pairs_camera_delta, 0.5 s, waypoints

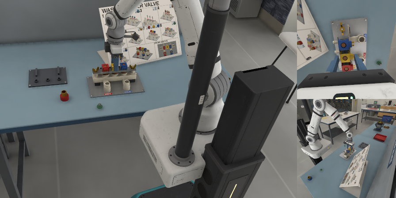R -153 -156 1378, -9 75 65, 25 65 -71, 48. Base. Camera 893, 9 -75 -65

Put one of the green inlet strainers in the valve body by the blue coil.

position x=+12 y=-17 z=-15 | base forward=+0 left=+0 turn_left=+0.0
